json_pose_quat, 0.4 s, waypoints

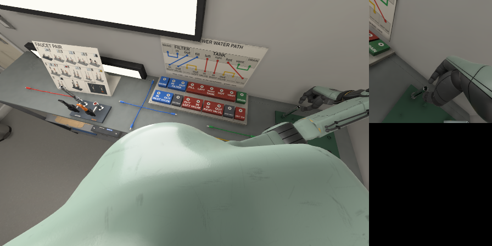R 211 -752 1069, 0 0 -100, 88 -48 0, 16, tips 20 32 149, 20 81 150, 8 53 90, -13 48 80. Base. Camera 86 -20 1641, 38 -14 -91, -34 -94 0
{"arm": {"position": [0.211, -0.752, 1.069], "rotation": [0.002, -0.860, -0.510, 0.001], "gripper": 0.016, "thumb": [0.020, 0.032, 0.149], "index": [0.020, 0.081, 0.150], "middle": [0.008, 0.053, 0.090], "ring": [-0.013, 0.048, 0.080]}, "base": [0.000, 0.000, 0.000]}

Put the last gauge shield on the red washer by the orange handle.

{"arm": {"position": [0.215, -0.753, 1.031], "rotation": [-0.001, -0.858, -0.513, 0.005], "thumb": [0.019, 0.031, 0.149], "index": [0.020, 0.081, 0.151]}}
